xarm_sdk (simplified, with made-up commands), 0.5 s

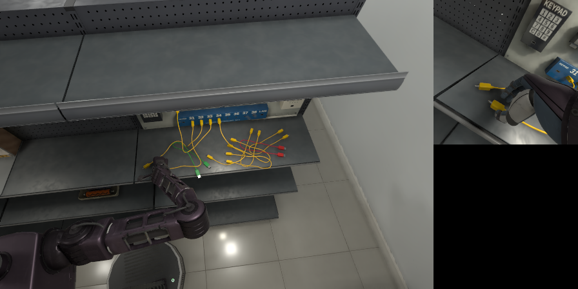R 370 -348 1078, 11 25 -96, 98 -16 7, 25, tips 13 21 104, 18 58 105, 3 59 105, -10 59 102, -23 60 92. Base. Camera -100 -508 2001, 48 -14 -87, -28 -96 -1
arm.set_servo_cartesian([369.7, -347.7, 1077.9, 175.8, -15.1, 81.8])
arm.set_gripper_position(265)
arm.move_thumb(12.7, 20.5, 104.1)
arm.move_index(17.8, 58.0, 105.3)
arm.move_middle(3.3, 58.6, 105.1)
arm.move_ring(-10.5, 58.5, 102.3)
arm.move_little(-23.3, 60.2, 91.7)
base.move(0.0, 0.0, 0.0)

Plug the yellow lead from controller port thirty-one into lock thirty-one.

arm.set_servo_cartesian([371.6, -341.9, 1062.9, 175.4, -14.9, 81.4])
arm.set_gripper_position(263)
arm.move_thumb(12.5, 20.3, 104.1)
arm.move_index(17.8, 58.5, 105.3)
arm.move_middle(3.3, 58.7, 105.0)
arm.move_ring(-10.4, 58.8, 102.5)
arm.move_little(-23.1, 59.6, 91.5)
base.move(-0.1, -0.2, 0.0)
